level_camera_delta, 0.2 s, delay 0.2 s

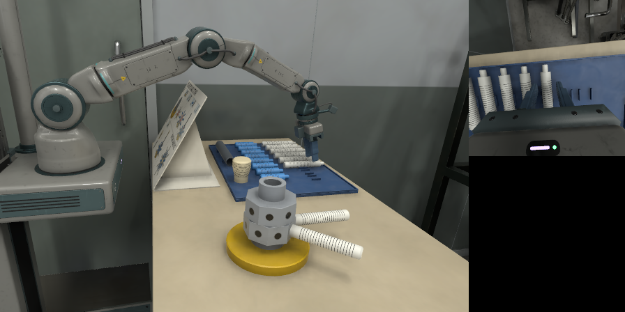R 278 339 1011, 23 97 5, 23 -1 -97, 37. Base. Camera 391, 1 33 94, 100 -4 0

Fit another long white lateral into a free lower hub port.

R499527500501500499463 B500500500
